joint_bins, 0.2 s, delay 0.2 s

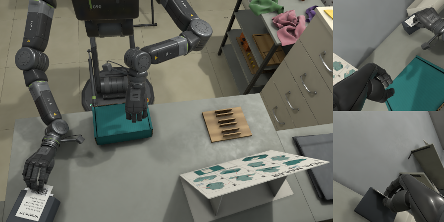R joints 60 19 -66 42 -67 -43 129, 793 -273 877, 87 -22 -44, 42 -11 90, 4, tips 15 37 124, 21 56 126, 4 58 125, -12 55 122, -27 53 109. L joints 86 25 -75 89 56 -80 52, 580 59 946, -7 1 -100, -98 17 7, 10, tips 15 -34 125, 21 -60 125, 4 -59 125, -12 -60 122, -27 -62 109. Torso joints 255. Base. Camera 1074 31 1800, -49 16 -86, 16 98 9

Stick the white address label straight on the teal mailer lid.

129 132 132 138 135 129 116 0 129 130 126 128 124 127 128 128 128 128 128 128 128 128 128 128 128 128 128 128 128 128 26 128 128 128 128 128 128 128 128 128 128 128 128 128 128 128 128 128 128 128
